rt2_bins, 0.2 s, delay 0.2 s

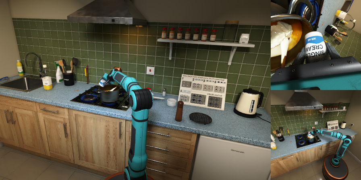R 376 634 206, 18 85 -50, -59 50 63, 66. Base. Camera -687 -525 720, 75 56 -36, 60 -80 3

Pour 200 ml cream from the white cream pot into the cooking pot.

0 129 127 127 119 117 127 110 128 128 128
